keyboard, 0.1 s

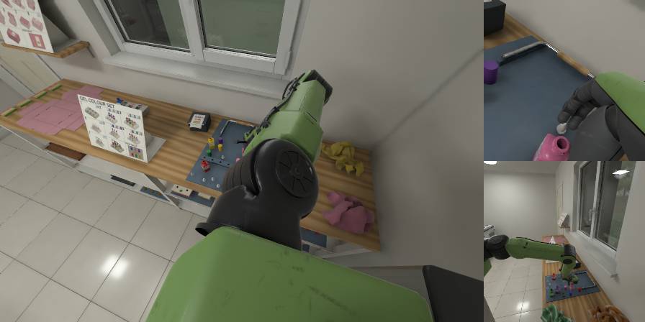R 18 701 562, -18 98 2, 7 -1 100, 52, tips 15 13 124, 23 80 126, 7 80 126, -10 41 66. Base. Head -72 56. Camera 1541, 0 83 56, 100 0 0

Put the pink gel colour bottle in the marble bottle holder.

> f7 j1
